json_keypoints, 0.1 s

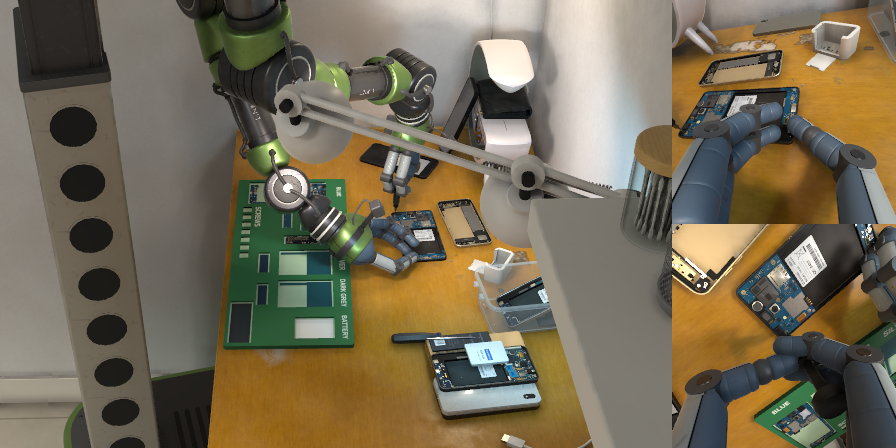R 410 5 45, -19 -17 -97, -66 -71 26, 0, tips 0 3 125, 12 0 129, -12 4 128. L 381 -127 21, 88 9 -47, -6 -95 -30, 4, tips 0 11 146, 12 -10 147, -12 -10 147. Base. Camera -116 -1398 1054, 23 78 -58, 96 -28 0
{"right": {"points": [433.3, 25.6, 160.6, 416.6, 12.3, 42.1, 403.5, -1.9, 47.3], "thumb": [0.0, 3.0, 125.0], "index": [11.5, 0.4, 128.7], "middle": [-11.5, 4.3, 127.8]}, "left": {"points": [274.9, -137.8, 77.2, 379.9, -138.3, 17.7, 381.3, -115.1, 24.9], "thumb": [0.0, 11.4, 145.8], "index": [11.5, -10.2, 146.5], "middle": [-11.5, -9.7, 146.6]}, "base": [0.0, 0.0, 0.000]}

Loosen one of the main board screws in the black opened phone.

{"right": {"points": [432.3, 24.8, 158.7, 415.5, 11.4, 40.2, 402.4, -2.8, 45.4], "thumb": [0.0, 17.0, 112.3], "index": [11.5, -15.3, 118.6], "middle": [-11.5, -7.1, 120.6]}, "left": {"points": [274.8, -137.0, 76.3, 379.6, -137.1, 16.7, 381.0, -114.7, 23.7], "thumb": [0.0, 11.5, 145.8], "index": [11.5, -10.1, 146.5], "middle": [-11.5, -8.0, 146.0]}, "base": [-0.1, 0.0, 0.000]}
